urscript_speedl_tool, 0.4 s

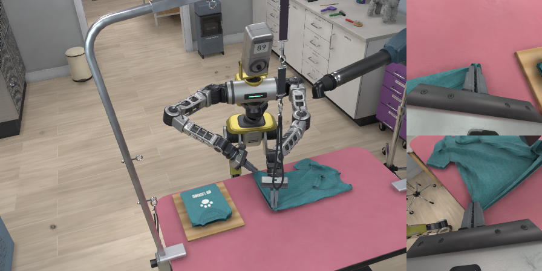R 149 1265 1501, 74 63 -23, -28 -2 -96, 2. L 207 1257 1253, -10 71 -70, -99 -1 14, 3. Base. Camera 2189, -4 57 82, 100 8 0

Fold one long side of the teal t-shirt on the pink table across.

speedl(in_tool([0.002, -0.001, 0.000, 0.00, 0.00, 0.00]), a=5) # right
rq_move(252) # right
speedl(in_tool([-0.007, 0.002, -0.017, 0.02, -0.04, -0.02]), a=5) # left
rq_move(255) # left
set_base([0.000, 0.000, 0.000])
